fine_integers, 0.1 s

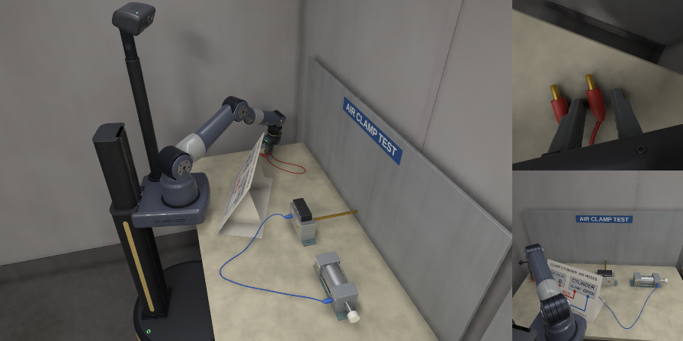R 478 490 16, -19 16 -97, 67 74 -1, 31. Base. Camera 329 -1244 1119, 4 82 -58, 100 -6 -3
47762,49001,1570,-10468,-27077,-1181,3146,0,0,0

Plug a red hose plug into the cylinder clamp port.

47758,48998,1594,-10458,-27067,-1233,3146,-2,3,-1
